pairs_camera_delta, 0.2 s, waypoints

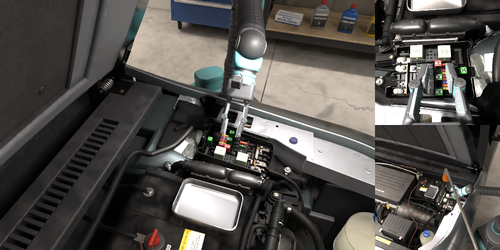R 118 15 830, -22 97 5, -95 -22 24, 28. Camera 1437, 0 -73 -69

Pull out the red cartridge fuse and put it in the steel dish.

position x=-4 y=+19 z=+5 rotation rx=+0.0 ry=-0.1 rz=-0.1
